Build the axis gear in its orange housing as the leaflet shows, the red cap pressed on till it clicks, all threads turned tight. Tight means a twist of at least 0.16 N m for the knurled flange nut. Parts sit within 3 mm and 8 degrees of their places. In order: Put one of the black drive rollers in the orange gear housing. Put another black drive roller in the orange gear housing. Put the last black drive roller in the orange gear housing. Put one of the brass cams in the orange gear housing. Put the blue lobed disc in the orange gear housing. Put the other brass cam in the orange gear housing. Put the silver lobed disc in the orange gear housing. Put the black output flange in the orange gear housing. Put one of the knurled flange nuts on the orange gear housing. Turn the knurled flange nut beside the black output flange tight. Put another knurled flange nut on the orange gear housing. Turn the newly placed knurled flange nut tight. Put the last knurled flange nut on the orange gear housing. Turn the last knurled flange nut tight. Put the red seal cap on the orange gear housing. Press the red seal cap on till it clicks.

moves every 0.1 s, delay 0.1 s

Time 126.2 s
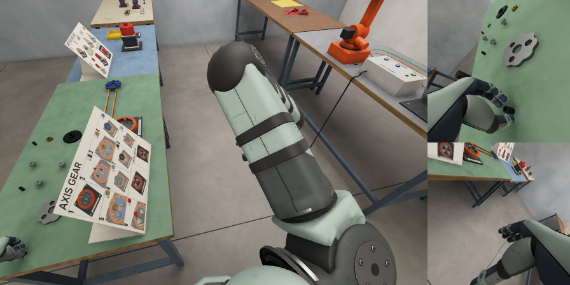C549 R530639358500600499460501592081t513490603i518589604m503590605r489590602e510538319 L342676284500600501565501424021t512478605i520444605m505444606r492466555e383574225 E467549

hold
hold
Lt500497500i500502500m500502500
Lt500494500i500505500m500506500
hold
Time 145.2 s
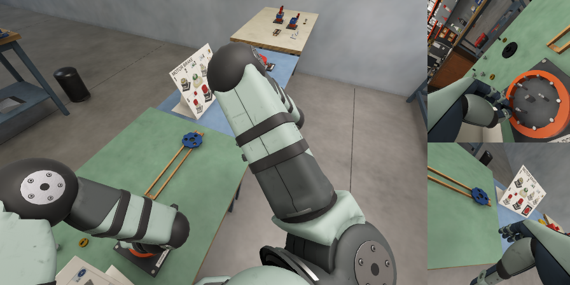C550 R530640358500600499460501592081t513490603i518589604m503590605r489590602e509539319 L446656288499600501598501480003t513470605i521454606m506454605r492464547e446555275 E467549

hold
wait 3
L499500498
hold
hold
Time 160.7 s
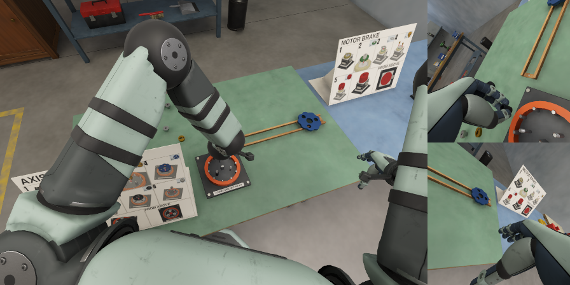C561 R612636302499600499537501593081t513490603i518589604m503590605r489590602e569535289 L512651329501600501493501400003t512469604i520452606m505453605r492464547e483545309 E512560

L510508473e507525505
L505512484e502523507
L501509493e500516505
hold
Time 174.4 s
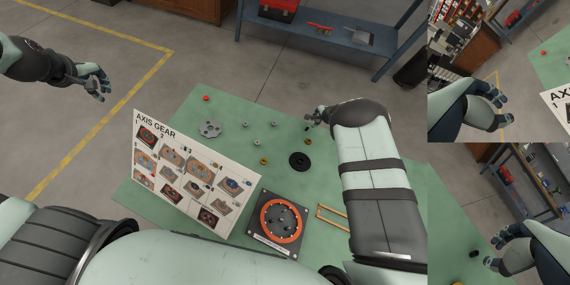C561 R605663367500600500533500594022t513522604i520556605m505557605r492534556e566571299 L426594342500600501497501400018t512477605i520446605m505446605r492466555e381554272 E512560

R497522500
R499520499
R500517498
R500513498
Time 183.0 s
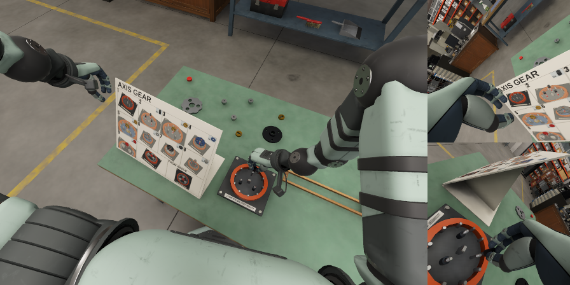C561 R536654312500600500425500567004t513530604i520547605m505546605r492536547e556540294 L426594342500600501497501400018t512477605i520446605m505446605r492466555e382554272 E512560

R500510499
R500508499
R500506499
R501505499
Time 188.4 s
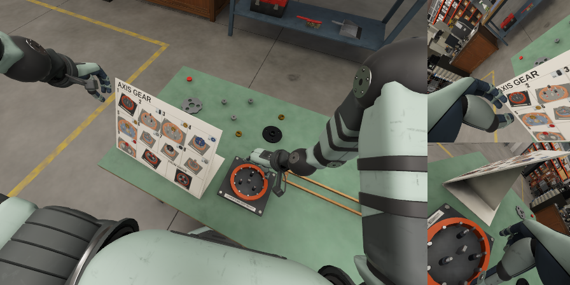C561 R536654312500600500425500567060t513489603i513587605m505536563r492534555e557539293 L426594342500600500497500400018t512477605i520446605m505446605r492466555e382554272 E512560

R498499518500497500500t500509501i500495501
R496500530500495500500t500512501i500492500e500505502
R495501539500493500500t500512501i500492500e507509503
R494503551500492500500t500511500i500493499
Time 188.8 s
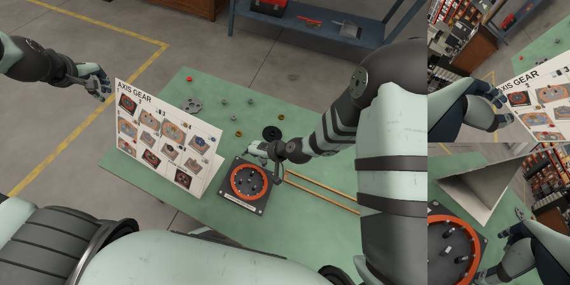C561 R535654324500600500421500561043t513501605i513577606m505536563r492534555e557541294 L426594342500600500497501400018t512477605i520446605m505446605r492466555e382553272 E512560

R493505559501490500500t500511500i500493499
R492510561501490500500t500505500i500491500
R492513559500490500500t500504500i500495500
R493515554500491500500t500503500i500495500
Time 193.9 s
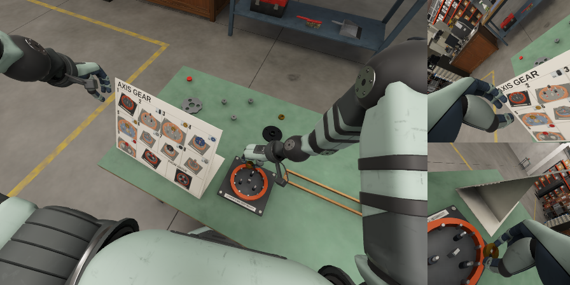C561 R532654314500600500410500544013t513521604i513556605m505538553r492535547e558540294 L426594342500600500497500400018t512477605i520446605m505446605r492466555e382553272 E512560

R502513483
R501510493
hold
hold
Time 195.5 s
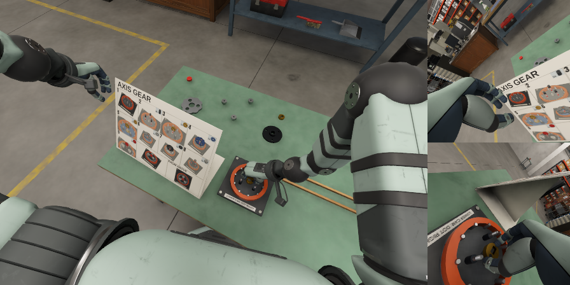C561 R533665305500600500410500544013t513521604i513556605m505538553r492536546e561550297 L426594342500600501497501400018t512477605i520446605m505446605r492466555e382553272 E512560

R501506499
R501512499
R501513499
R501510499
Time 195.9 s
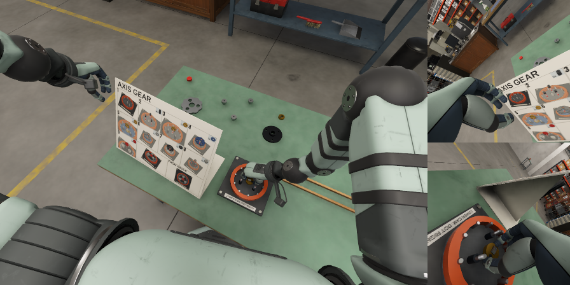C561 R533667306500600500410500544013t513521604i513556605m505538553r492536546e562553298 L426594342500600501497501400018t512477605i520446605m505446605r492466555e382553272 E512560

R500506499
hold
hold
hold
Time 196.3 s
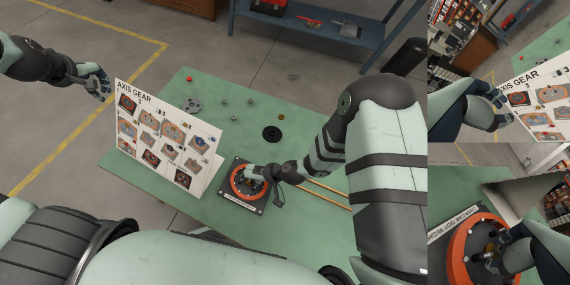C561 R533670306500600500410500544013t513521604i513556605m505538553r492536546e562555299 L426594342500600501497501400018t512477605i520446605m505446605r492466555e382553272 E512560

Rt501509498i501492498
Rt500503500i500497500
Rt500499500i500501500
hold
Rt500499500i500501500
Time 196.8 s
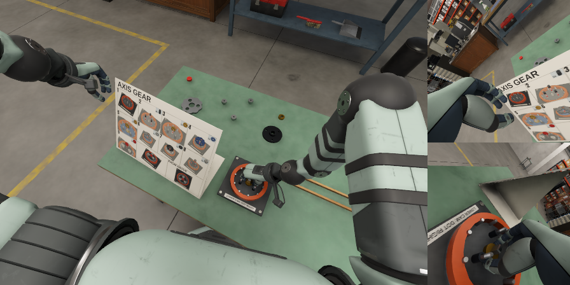C561 R533670306500600500410500544016t513519605i512557605m505538553r492536546e562555298 L426594342500600501497501400018t512477605i520446605m505446605r492466555e382553272 E512560

Rt500499500i500501500
Rt500497500i500504500
Rt500496500i500505500
Rt500496500
Rt500496500i500504500
R501499498
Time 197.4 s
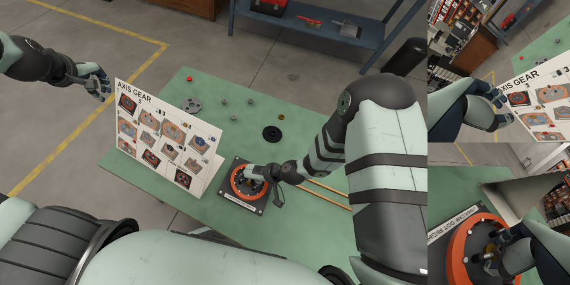C561 R533670306500600500410500544020t513516604i512561605m505538553r492536546e562555298 L426594342500600500497500400018t512477605i520446605m505446605r492466555e382553272 E512560

R502494498i500502500
R501486499t501500500m500500501r500500501
R501476499t500501500i500499500m500499504r500499504
R500469499t500502500m500499506r500499505
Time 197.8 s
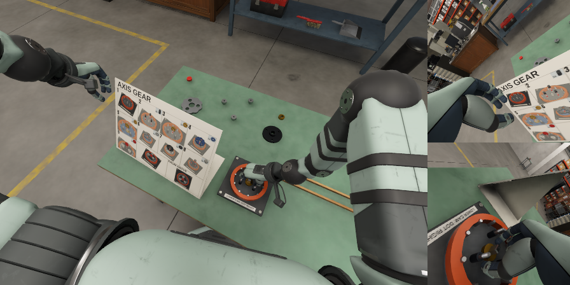C561 R533667305500600500410500544024t513514604i512563605m505538553r492536546e562553298 L426594342500600500497500400018t512477605i520446605m505446605r492466555e382553272 E512560

R500468498m500499506r500500505
R500472498m500500505r500499505
R501483499r500499504
Rm500500502
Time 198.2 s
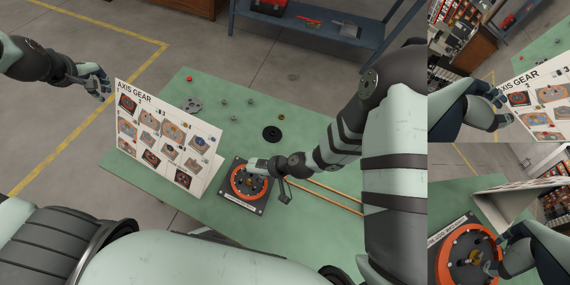C561 R533654305500600500410500544021t513516604i512562605m505536560r492535553e560539293 L426594342500600501497501400018t512477605i520446605m505446605r492466555e382553272 E512560

R501499499
Rm500500501
Ri500501500
Rt500497501i500504501
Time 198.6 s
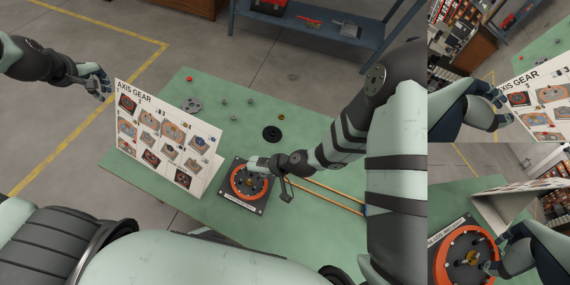C561 R533654305500600500410500544021t513516604i513562605m505536562r492534555e560539293 L426594342500600500497500400018t512477605i520446605m505446605r492466555e382553272 E512560

Rt500489502i500513502
Rt500480500i500521500
Rt500478498i500522498
Rt500483497
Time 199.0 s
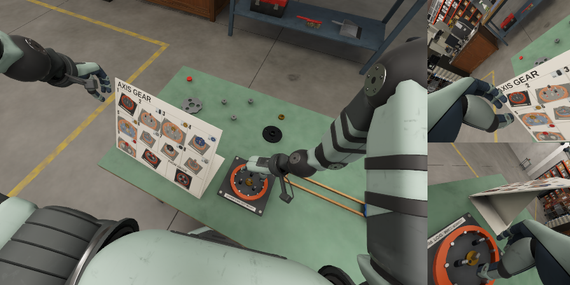C561 R533654305500600500410500544048t513499605i512582606m505536562r492534555e560539293 L426594342500600501497501400018t512477605i520446605m505446605r492466555e382553272 E512560

R501500499
hold
hold
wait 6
R508499497500501500500t500505501i500495501
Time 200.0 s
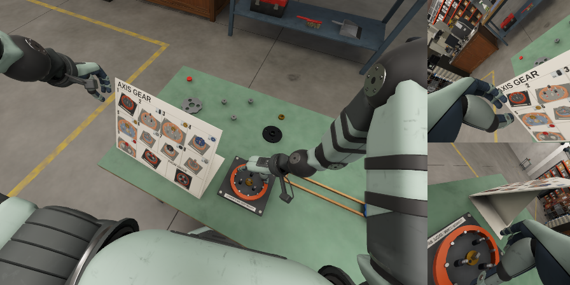C561 R533654305500600500410500544061t513489603i512589604m505536562r492534555e560539293 L426594342500600500497500400018t512477605i520446605m505446605r492466555e382553272 E512560

R517499496500502500500t500509501i500492501
R527500493500504500500t500511497i500489496
R536500491500506500500t500512491i500490491
R546500489501507500500t500511488i500490488
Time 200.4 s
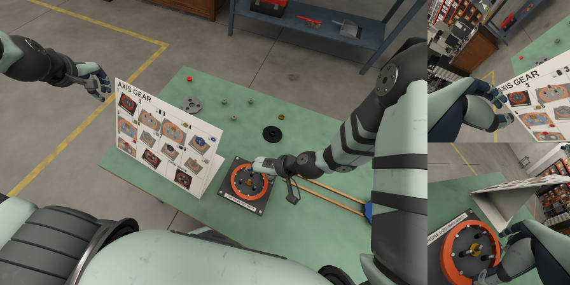C561 R541654304500600500412500548045t513500603i512578603m505536562r492534555e568539292 L426594342500600500497500400018t512477605i520446605m505446605r492466555e382553272 E512560

R554500488501509500500t500510489i500491490
R558502487500510501500t500506494i500496495
R561503486500510500500t500504497i500497498
R561505486500509500500t500502499i500497500
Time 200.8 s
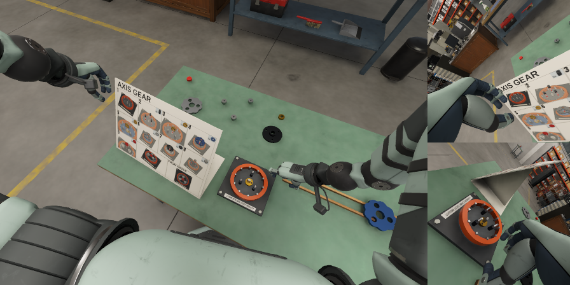C561 R563654299500600500419500559029t513511591i513568592m505536562r492534555e587541286 L426594342500600500497501400018t512477605i520446605m505446605r492466555e381554272 E512560

R560506487500509500500t500503499i500498499
R561507487500510500500t501505499i501496499m500500499r500500499
R561507486500510500500t500501500i500499500m500500501r500500501
R560507486500510500500t500502500i500497500m500500499r500499500
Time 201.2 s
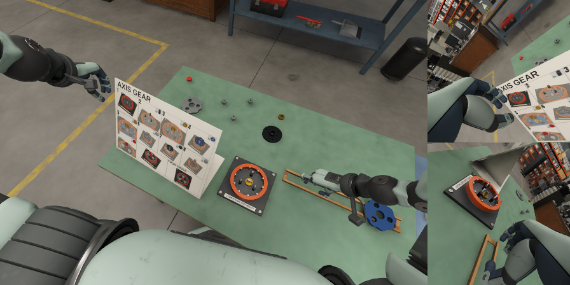C561 R588657294500600500428500569023t513515590i513565591m505537562r492534555e602545277 L426594342500600501497501400018t512477605i520446605m505446605r492466555e381554272 E512560

R560507486500510500500t500499500i500500501m500500501r500500501
R561507487500510500500
R560507487500509500500i500501500
R559507487500509499500
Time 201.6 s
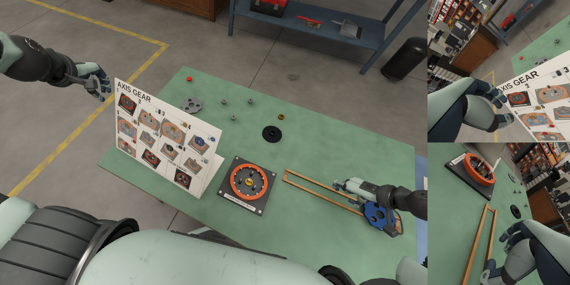C561 R610660290499600500437499578023t513515590i513564592m505536562r492534555e611550268 L426594342500600501497501400018t512477605i520446605m505446605r492466555e381554272 E512560

R557507487500510499500
R552507488500509500500
R543507490500507500500
R530509493500505499500
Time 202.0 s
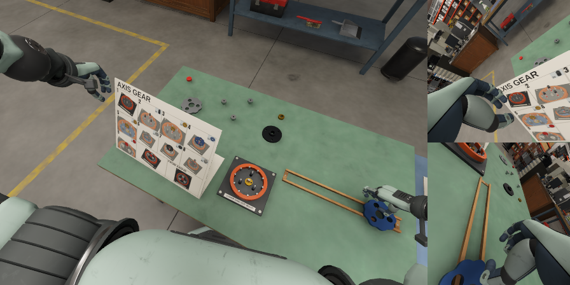C561 R634663284499600500448500585024t513514590i513564592m505536563r492534556e620558256 L426594342500600501497501400018t512477605i520446605m505446605r492466555e381554272 E512560

R517511496501503499500
R507507499
R502502499
hold
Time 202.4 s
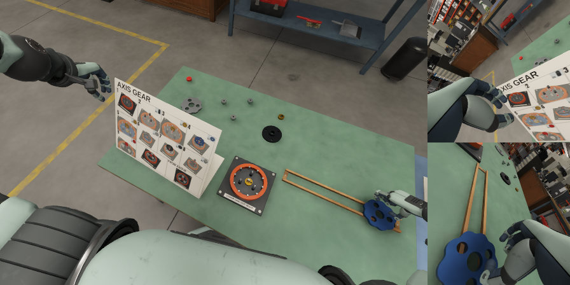C561 R643667283500600500452500588024t513514590i513564592m505536563r492534556e623566250 L426594343500600501497501400018t512477605i520446605m505446605r492466555e381553273 E512560

hold
hold
R499499500
R498499500
R498498501
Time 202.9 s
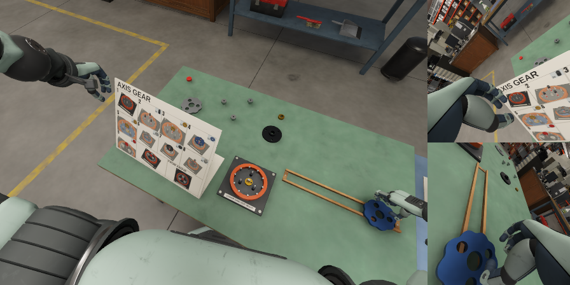C561 R643667283500600500452500588024t513514590i513564592m505536563r492534556e623565251 L426594343500600501497501400018t512477605i520446605m505446605r492466555e381553273 E512560

hold
hold
hold
R495507500500501500500
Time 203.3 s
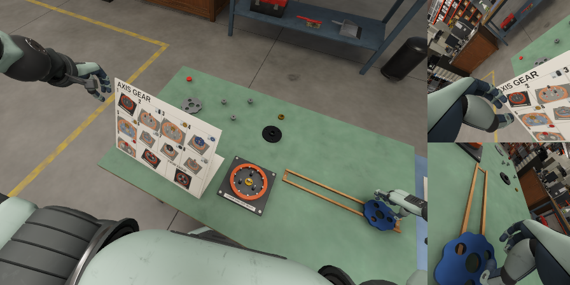C561 R643667283500600500452500588024t513514590i513564592m505536563r492534556e623565251 L426594343500600501497501400018t512477605i520446605m505446605r492466555e381553272 E512560

R491514502
R492517503500501500500
R495517502
R498516500
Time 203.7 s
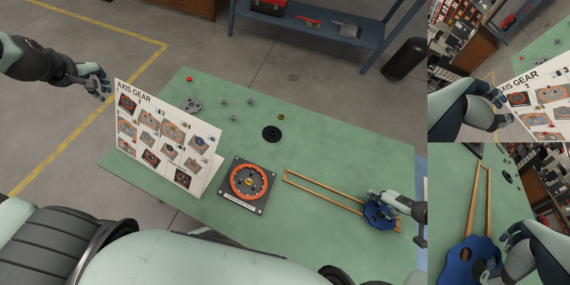C561 R640672284500600500453500588024t513514590i513564592m505536563r492534556e623568252 L426594343500600501497501400018t512477605i520446605m505446605r492466555e381553272 E512560

R499512499
R500506498
hold
hold
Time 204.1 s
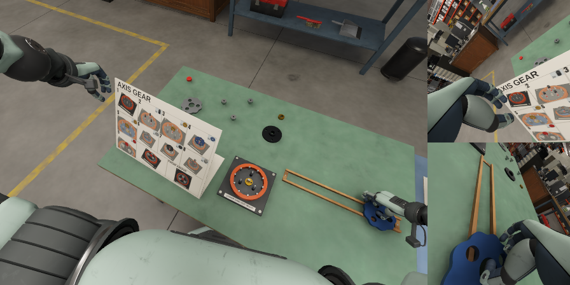C561 R640676284500600500453500588024t513514590i513564592m505536563r492534556e623573252 L426594343500600501497501400018t512477605i520446605m505446605r492466555e382553273 E512560

hold
Rt501501501i500498500
Rt501504500i501495500
hold
Rt501504500i501495500
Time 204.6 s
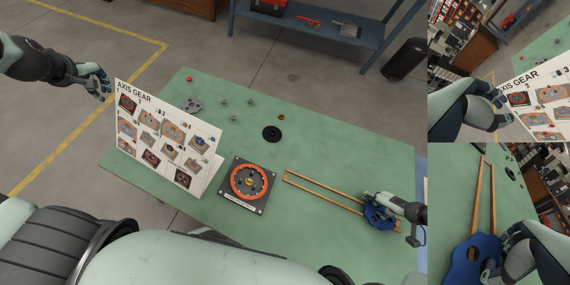C561 R640676284500600500453500588019t514517590i514561592m505536563r492534556e623573252 L426594343500600500497501400018t512477605i520446605m505446605r492466555e381553272 E512560

Rt500497500i500495500
Rt500498500i500499500
Rt500503499i501495498m500500498r500500499
Rt501510498i502491496m500500497r500500497
R500500498t501514496i502488494
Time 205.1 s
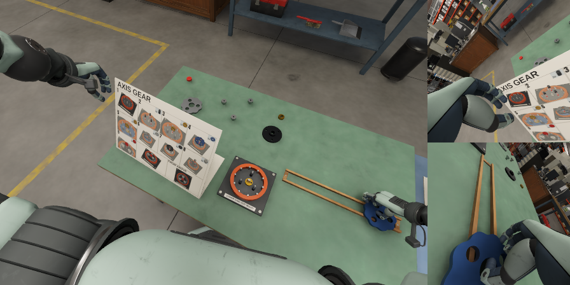C561 R640676284500600500453500588018t513517590i514558591m505537562r492534555e623573252 L426594342500600500497500400018t512477605i520446605m505446605r492466555e381553272 E512560

R499497499m500500497
R499494499t501515495i502486494m500500497r500500498
R499491499t501512496i502487495r500500498
R499489499t501514495i502486494m500500497r500500498
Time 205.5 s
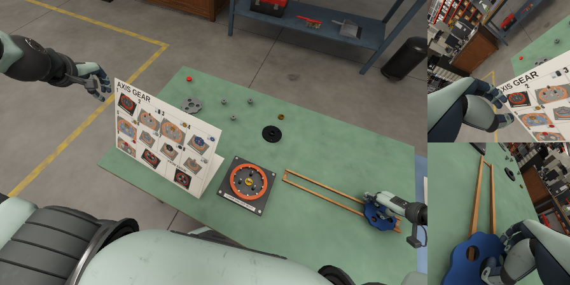C561 R640675284500600500453500588017t513518591i514558591m505537558r492534552e623572252 L426594342500600500497500400018t512477605i520446605m505446605r492466555e381553272 E512560

R499488499i503486494r500500498
R499489499m500500497r500500498
R499489500t502515494r500500498
R499488500
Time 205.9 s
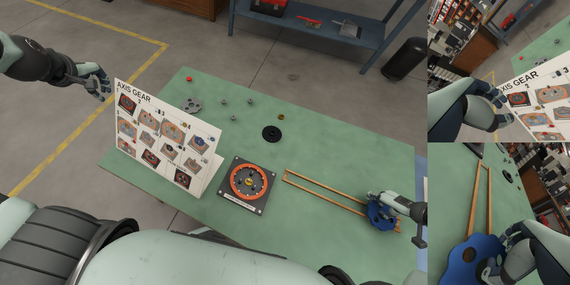C561 R640671284500600501453499589017t513517592i515558592m505537555r492534549e623568252 L426594342500600501497501400018t512477605i520446605m505446605r492466555e381553272 E512560

R499485500499500499500m500501498r500501498
R497483500498500499500
R490480502497501499500
R482478504497502499500
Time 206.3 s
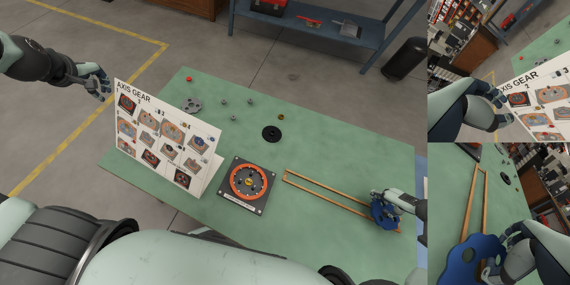C561 R638665284500600498454502589018t514517592i516558592m505538553r492535547e621561255 L425593342500600501497501400018t512477605i520446605m505446605r492466555e381553272 E512560

R471481507498503499500t502516492i501487494r500501499
R461486510498504499500
R454489512497505499500
R452490512497506498500
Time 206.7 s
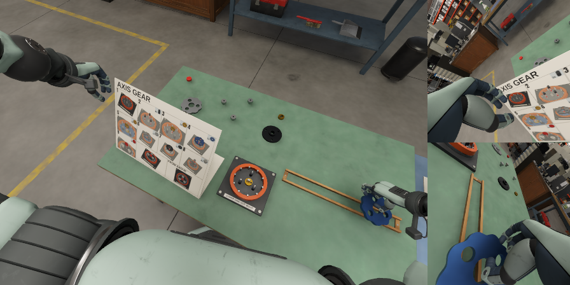C561 R624660288502600495459505591018t514517592i514558592m505538553r492536547e613549264 L426594342500600501497501400018t512477605i520446605m505446605r492466555e381553272 E512560

R451490512497506499500
R451490512498505499500
R452490512498505499500
R452490511497505500500
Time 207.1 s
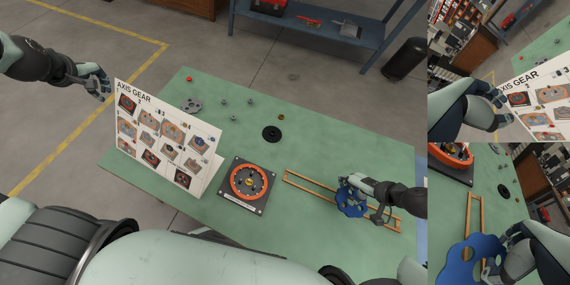C561 R604656294503600492467508594018t514517592i514558592m505538553r492536547e603541273 L426594342500600500497500400018t512477605i520446605m505446605r492466555e381553272 E512560

R452490512497505500500
R452491512498505499500
R451491512498505499500
R452492512498506500500
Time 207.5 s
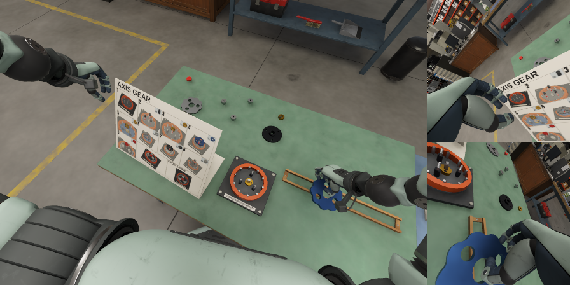C561 R586653298503599489473511596018t514517592i514558592m505538553r492536547e593536279 L426594342500600500497500400018t512477605i520446605m505446605r492466555e381553272 E512560

R452493512497506500500
R451494512497505500500
R452496512498505500500
R452497512498506500500
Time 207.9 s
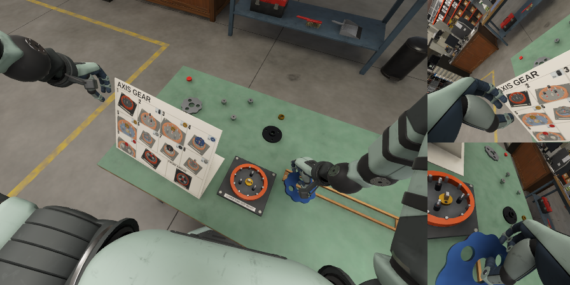C561 R564651304503599485481515597018t514517592i514558592m505538553r492536547e567531287 L426594342500600500497500400018t512477605i520446605m505446605r492466555e381553272 E512560

R452498512499506500500e443496503
R453498511499506500500e461497498
R454499511500505500500e478498498
R459500511500505500500e488503501
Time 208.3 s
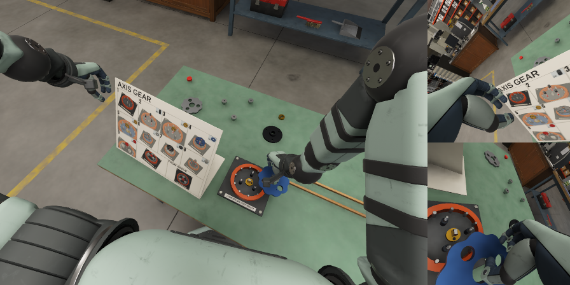C561 R547651309502599484488516598018t514517592i514558592m505538553r492536547e552530288 L426594342500600500497500400018t512477605i520446605m505446605r492466555e382553272 E512560

R466505509500505500500e491510505
R474510507t500516491i502487495e495516509
R485513503500502500500e503519511
R494513501e512519511
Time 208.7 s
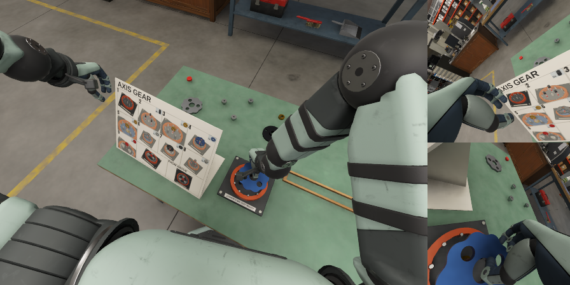C561 R533655313501599484494516599018t514517592i514558592m505538553r492536547e547534290 L426594342500600501497501400018t512477605i520446605m505446605r492466555e382553272 E512560

R500508499e509512506
hold
hold
hold
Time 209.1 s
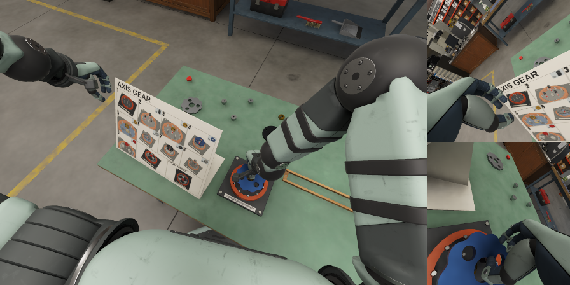C561 R532658313501599485495515599017t514518592i514559593m505538553r492536547e550538293 L426594342500600500497500400018t512477605i520446605m505446605r492466555e382553272 E512560

hold
hold
R503498499
R503499498
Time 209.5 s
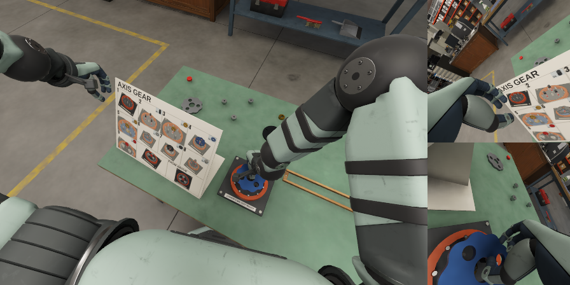C561 R532658313501599485494515599017t514518592i514559593m505538553r492536547e550538293 L426594342500600500497500400018t512477605i520446605m505446605r492466555e382553272 E512560

R502499498
hold
hold
R501501499500499501500
R502505499
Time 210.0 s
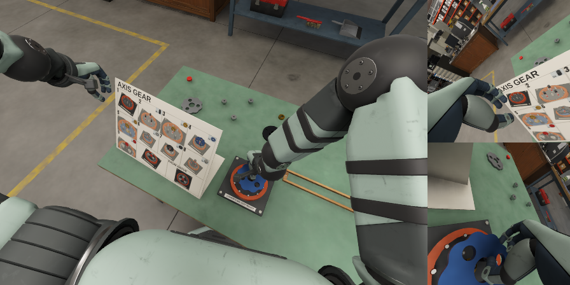C561 R533658313501599485494515599017t514518592i514559593m505538553r492536547e551539293 L426594342500600500497500400018t512477605i520446605m505446605r492466555e382553272 E512560

R503508499501499501500
R502508499501498500500
R501508499501499500500
R500508499
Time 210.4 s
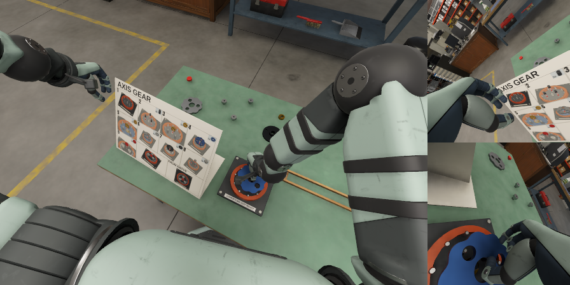C561 R533662313501599486492514599017t514518592i514559593m505538553r492536547e551543295 L426594342500600500497500400018t512477605i520446605m505446605r492466555e382553272 E512560

R500507499501500501500
R500506499e508510504
R501503499500500500500
hold
